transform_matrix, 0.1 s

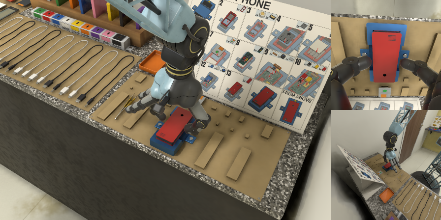R 768 82 39, -2 2 -100, -60 80 3, 55, tips 0 -40 163, 30 122 160, 0 38 165, -30 122 160. Base. Camera 537 -428 673, 26 64 -72, 93 -37 0
matrix: -0.798 -0.602 -0.021 0.768 -0.602 0.798 0.024 0.082 0.003 0.032 -0.999 0.039; gripper: 0.055; thumb: 0.000 -0.040 0.163; index: 0.030 0.122 0.160; middle: 0.000 0.038 0.165; ring: -0.030 0.122 0.160
base: 0.000 0.000 0.000

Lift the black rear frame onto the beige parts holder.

matrix: -0.798 -0.602 -0.017 0.767 -0.602 0.798 0.020 0.082 0.001 0.026 -1.000 0.039; gripper: 0.051; thumb: 0.000 -0.038 0.160; index: 0.030 0.125 0.156; middle: 0.000 0.037 0.164; ring: -0.030 0.125 0.156
